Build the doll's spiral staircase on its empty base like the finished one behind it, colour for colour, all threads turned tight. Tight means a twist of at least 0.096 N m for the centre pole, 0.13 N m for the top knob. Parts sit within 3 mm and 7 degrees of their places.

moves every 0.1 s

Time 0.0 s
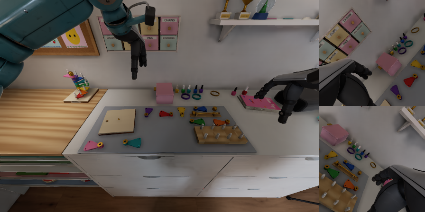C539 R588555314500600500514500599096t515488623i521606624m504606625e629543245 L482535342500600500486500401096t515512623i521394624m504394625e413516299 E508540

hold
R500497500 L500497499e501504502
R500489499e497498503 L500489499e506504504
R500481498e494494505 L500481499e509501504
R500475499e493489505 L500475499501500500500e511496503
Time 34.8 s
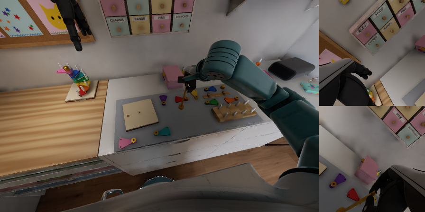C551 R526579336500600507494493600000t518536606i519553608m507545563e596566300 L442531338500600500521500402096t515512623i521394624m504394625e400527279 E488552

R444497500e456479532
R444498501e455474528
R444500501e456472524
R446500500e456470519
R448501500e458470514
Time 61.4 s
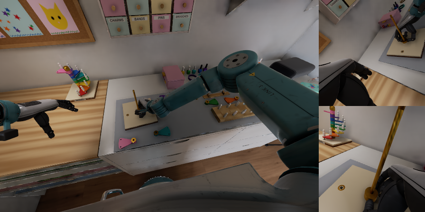C551 R470628337454589499488495599011t516528606i517565608m506544568e557546316 L406590300500600500478500402096t515512623i521394624m504394625e365541213 E488552

R498502497500553500500m500500497e474552487
R498502497501553500500e467563477
R499502498500553500500t502505498m500500497e457557471
R499502499500553500500e447541467
R499502500500553499500
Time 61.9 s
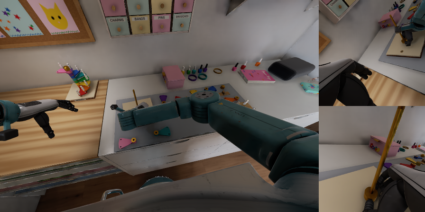C551 R470628338472589536574496567011t516528606i517565608m506544564e538572305 L407590300500600500478500402096t515512623i521394624m504394625e365540214 E488552

R500502499500541499500m500501499
R502502499501521499500
hold
hold
hold
R501502503t500503499i500497499
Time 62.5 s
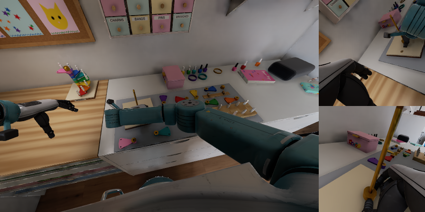C551 R470628337483589542590496544011t517528606i518565608m506545563e525575297 L407590300500600500478500402096t515512623i521394624m504394625e365540214 E488552

R501502504500500500500t499500500i500499500
R501502504500498500500t500499500i500501500
R501502504500494499500t500498500i500502500
R502502504500477499500t501497500i500503499
R502502504500459500500t500496501e554506518
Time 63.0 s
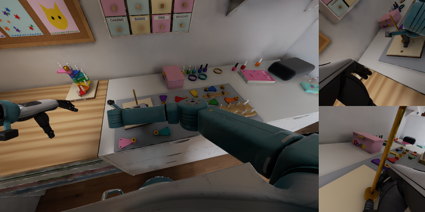C551 R470628338477589539582496557014t517527606i517567608m506545563e531575300 L407590300500600500478500402096t515512623i521394624m504394625e366540214 E488552

R502502502500449500500t500491501i499507500m500499504e565501520
R502502500501447500500t499491501m500500506
R501502500500446500500t498492501m500500506e559479518
R500502499500446500500m500500506
R501503499500446500500m500499505e538464515
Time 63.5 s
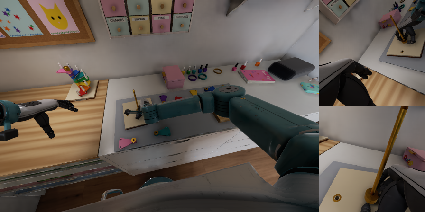C551 R469628338455589505502496600027t519517607i516574608m506544570e561569310 L406590300500600500478500402096t515512623i521394624m504394625e365540213 E488552

R501503499500448499500t497498500
R502503500499455499500m500500503e503457513
R500504499499462501500t497499499m500501503
R499504499500466501500m500501504
R499503501501466501500t497500499e444452504
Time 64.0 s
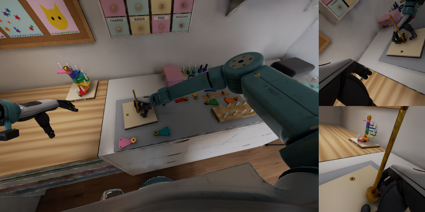C551 R469628337464589471432496573026t518517607i516574608m506543572e558544317 L406591300499600500478500402096t515512623i521394624m504394625e365541214 E488552

R498502502501462501500e448480497
R499502499500462499500t497501499m500501504
R501503497499471498500
R501503497499481499500t499501499e488518495
R501503497500487500500
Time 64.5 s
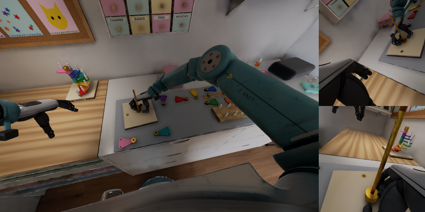C551 R470627337483589458404495527025t516518606i516574608m506544574e541543314 L407590300500600500478500402096t515512623i521394624m504394625e365540213 E488552

R500503497500488500500
R499503497499488499500t501500500e489519494
R499503497499487499500t502500501
R499503497500487500500
R499503498500487500500t500501501
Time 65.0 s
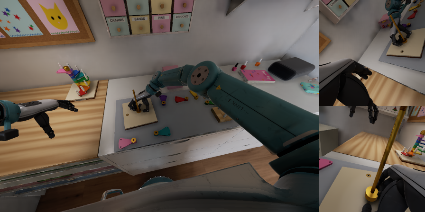C551 R470628337493589456400495506025t518519606i516574608m506544574e534552311 L406590300500600500478500402096t515512623i521394624m504394625e365540213 E488552

R499503497499489500500t499501500
R500502496m499500502
hold
Rt498500500
Rm500500501
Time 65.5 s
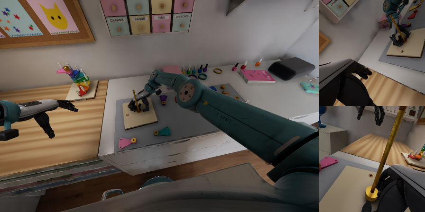C551 R470628337497589455400495497024t517520606i516574608m505544575e528562305 L407590300500600500478500402096t515512623i521394624m504394625e365540213 E488552

Rt499502500i501496500m501500500
R499502496t500504500i501495500m501500499
R498502496i501495500
R497502497500500500500t500504500i500495500
R498502498i499500500
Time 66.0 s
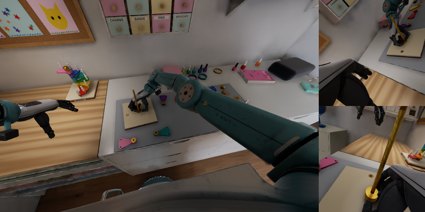C551 R470628337497589455400495498017t518524606i517568608m506543573e527562305 L407590300500600500478500402096t515512623i521394624m504394625e365540213 E488552

R499502498500501500500t500503500i500501500e505497505
Re510492508
R500502498500502500500t500503501
R500503498500505500500t500503501
R500503498500512500500e532481516
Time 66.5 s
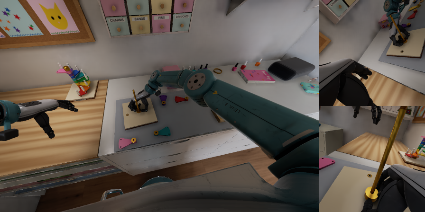C551 R470628337494589455400496505014t518527606i517570608m506544574e533557310 L407590300500600500478500402096t515512623i521394624m504394625e365540213 E488552

R500503498499518500500t499500500
R500502497499521500500i500497499e539484513
R500502496500522500500t500502499i501495498m500500497
R499501496500524501500t500504499i501493497
R499501496500534501500m500500497
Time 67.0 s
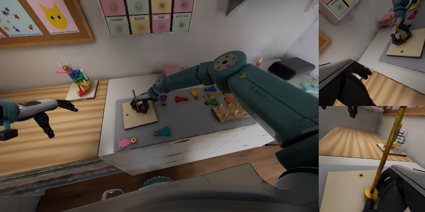C551 R469628337476589461411496545012t517528605i518566606m506544571e551547316 L407590300500600500478500402096t515512623i521394624m504394625e365540213 E488552

R499501496500544501500t501506499i500495498m500500497
R499501496500549501500m500500497
R500501497500551501500i501495499m500500497e501500500
R500502497500552500500m500500497e498520498
R501502497499552499500t502507499i501494498m500500497e493539495
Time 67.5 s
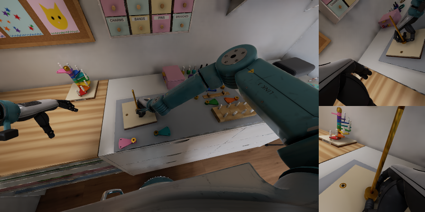C551 R469628338454589496481495598011t516529605i518566607m507544567e555543317 L406590300500600500478500402096t515512623i521394624m504394625e365541214 E488552

R500502497500553499500m500500497e486556489
R500502497500554500500e475566480
R501502498500555500500i501493497m500501497e461561472
R501502499500555500500
R502502498500540499500
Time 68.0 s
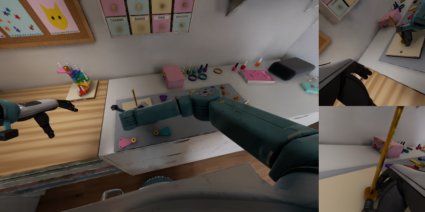C551 R469628338469589534569496572011t518529606i518565607m507545563e539570306 L407590300500600500478500402096t515512623i521394624m504394625e365540214 E488552

R502502499500518499500
hold
hold
R501502501i501495498e501506497
R501502502500499499500t500503499i501498499e502508496
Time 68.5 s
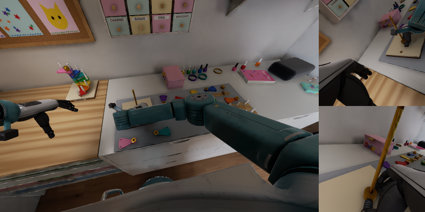C551 R469628338472589536575496566011t518529606i518565607m507545563e534573303 L407590300500600500478500402096t515512623i521394624m504394625e365540214 E488552

R501502502500498500500t500499500i500501500e504507497
R501502502500494500500e509504501
R501502504501475500500t499498500i499502500
R501502503501456500500t499497501i499502500
R503502502500447500500t499495502i500504500e561480521
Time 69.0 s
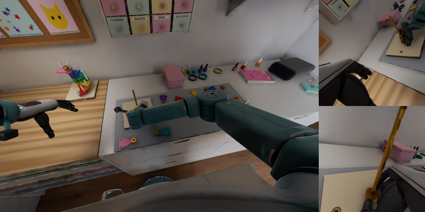C551 R468628339459589522540495592015t519526606i517568608m507545563e546573306 L407590300500600500478500402096t515512623i521394624m504394625e365540213 E488552

R502502501500444499500t497492501i499506500m500499505e556470519
R501502500499443499500t496492501i499506500m500499506e546464516
R501503499499445499500t495492500m500500507e530462513
R502503498499451500500t495494500m500500506
R502503498500458501500m500500505e489456510
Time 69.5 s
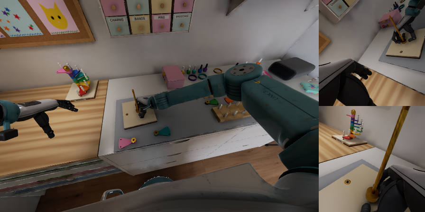C551 R468628337458589483456496590025t519519606i516574608m507544570e564554315 L407590300500600500478500402096t515512623i521394624m504394625e365540213 E488552

R500503499500461501500
R500503502501461501500e448458503
R499502503501461501500t496499499m499501503e451484497
R501503501500463500500m499501504
R502503499500472499500t497501499
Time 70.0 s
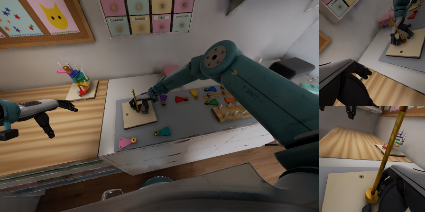C551 R469627337479589459407495537027t516517606i516574608m506544574e543539315 L407590300500600500478500402096t515512623i521394624m504394625e365540213 E488552

R502503498500480499500t498501499m500500503
R501504498500484500500t499501499e491521496
R500504498500485500500e491523494
R500503498500485500500t500501500e487525492
R499503497499485500500t500501500
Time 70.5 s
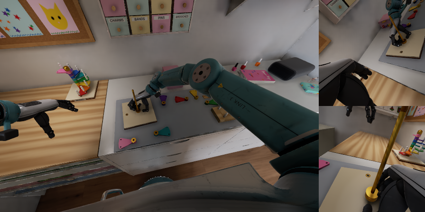C551 R469628338490589456401495512025t516519606i516574608m506543574e536550312 L406590300500600500478500402096t515512623i521394624m504394625e365540213 E488552

R499503497499485500500t501501500
R500502495499488500500
R501502494500493499500
Rt499500500
hold
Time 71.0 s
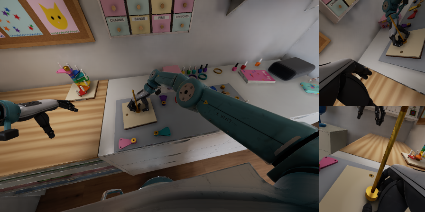C551 R470628337497589455400496497024t517520606i516574608m506544575e528561305 L407590300500600500478500402096t515512623i521394624m504394625e365540213 E488552

R500502495499499500500m501500502
Rt500501501i500498500m500500501
Rt501504501i501495500m500499500
Rm499500500
Ri501495500
Rt500503500i500501500
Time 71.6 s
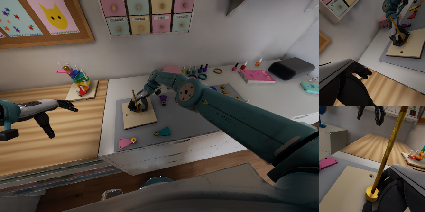C551 R470628337497589455400495497019t517523607i517570608m506544574e528561305 L407591300500600500478500402096t515512623i521394624m504394625e365540213 E488552

Rm500500501
Rt500503500
Rt500503500
hold
Rt501502500
hold
Rt500502500
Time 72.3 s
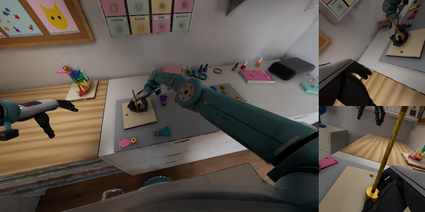C551 R470628337497589455400495497014t518529607i517572608m506544574e528561305 L407591300500600500478500402096t515512623i521394624m504394625e365540213 E488552

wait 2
Rt500499500i500499500
Rt500499499i500497499m501500500
Rt500501498i501495498m501500497
Rt500505497i501493497
Rm500500497
Ri501495499m500500498
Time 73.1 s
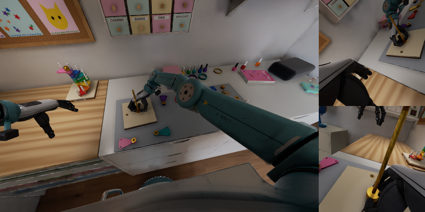C551 R470628337497589455400495497011t517530605i517569607m507544570e528561305 L407591300500600500478500402096t515512623i521394624m504394625e365540213 E488552

R500502498499501500500t500501500i500498500m500500499e505495504
R498502496499503500500t500499500i500501500m500500502e512487511
R497502496499505500500t500498501i500502500m500500502e519481513
R498501496500507500500t500497502i500503500e522480514
R499501497500512500500t500497502i499503500e527480514
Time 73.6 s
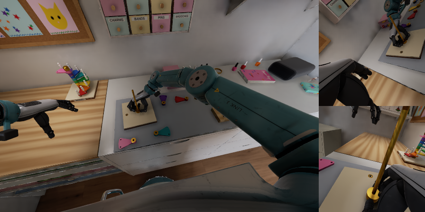C551 R469628336493589455400496507015t517528606i517571607m507544570e534554311 L407590300500600500478500402096t515512623i521394624m504394625e365541213 E488552

R500502497500515500500t500496501i500503500
R500502496499511500500t500496501
R500502496499505500500m500500501
Rt500497500
Rm500500502
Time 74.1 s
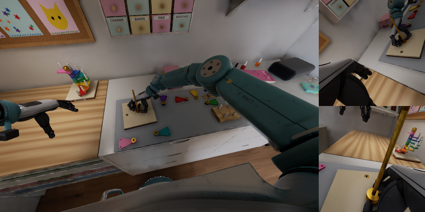C551 R468628336487589456402496521020t517524606i517573607m507544570e542549314 L407591300500600500478500402096t515512623i521394624m504394625e365540213 E488552

Rt500500501i499499501m500499505
R500502497t501504501i500496501m500499504
R501502497500500500500i500495500e506504501
R501502497t500503500i500495500e507504501
R501502497499501500500i501495500e505503501
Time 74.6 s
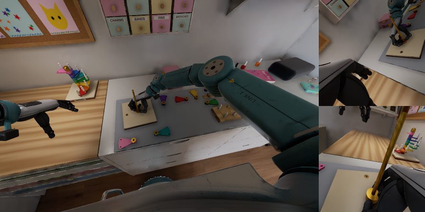C551 R469627337486589457403495522014t517527607i517568608m507543573e544549314 L407590300500600500478500402096t515512623i521394624m504394625e365540213 E488552

Ri501495500e504503500
Rt499497499i500499499
R500503497500502500500t500500498i500497498m499500500
R501503497500504500500t501504498i501495497m500500497
R502503497499515500500t501506498i501494497m500500497e522496504
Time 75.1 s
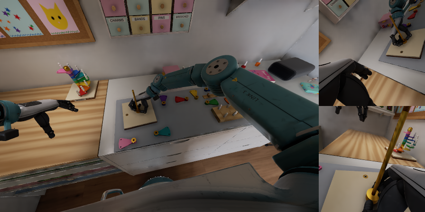C551 R468628336483589458404495529013t517527605i518566607m506544570e546549315 L407591300500600500478500402096t515512623i521394624m504394625e365540213 E488552

R502502497499529500500t500506499i501493498m500500497
R501501497500536500500m500500497
R501501497500538500500t500505499m500500497
R501501497499539501500i501493498m500500497e504483501
R502501497499539501500m500500497e505498500
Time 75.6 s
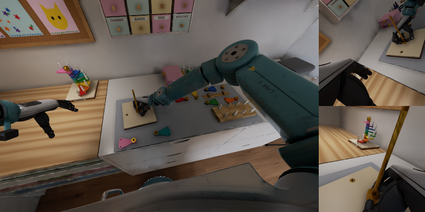C551 R468628337459588477443494582011t516528606i517565607m506544566e555540317 L406590300500600500478500402096t515512623i521394624m504394625e365540213 E488552

R502501497500539499500e506516499
R502502497499539498500m500501498e504529497
R502502496499538499500
R501502496500538500500e488538492
R500501496500538500500e484548487
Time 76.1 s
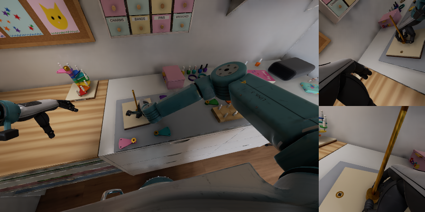C551 R468628338454588509510495599012t517529606i517566608m506544564e554553315 L407590300500600500478500402096t515512623i521394624m504394625e365540213 E488552

R501502496499539500500e476545483
R500502496499539500500e467538480
R500502496500539499500e461531478
R500501497500539500500e458528474
R500501497500538500500
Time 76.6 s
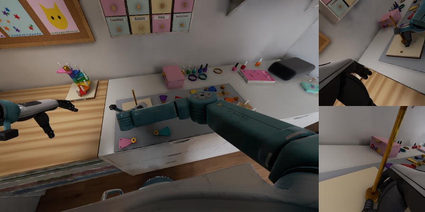C551 R468628338471589536572496569011t517529606i517565608m506545563e537573304 L407590300500600500478500402096t515512623i521394624m504394625e365541213 E488552

R500501497500526500500
R500501497500511499500
hold
R501501498500500500500
hold
